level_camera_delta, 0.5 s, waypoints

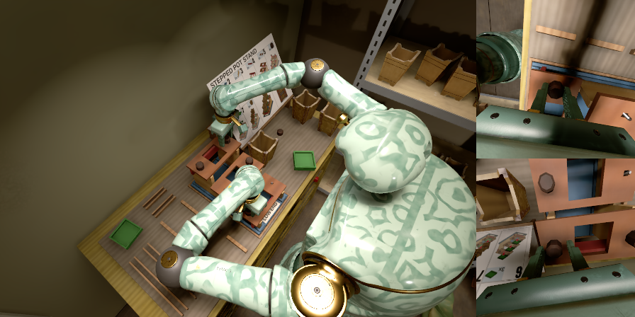R -69 739 608, -5 100 3, -52 0 -85, 43. L 13 835 360, 0 100 0, -78 0 63, 28. Base. Camera 1739, -2 82 57, 100 3 0

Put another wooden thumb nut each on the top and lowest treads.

R500501499500376500500 L500501499500631500472 B500500500
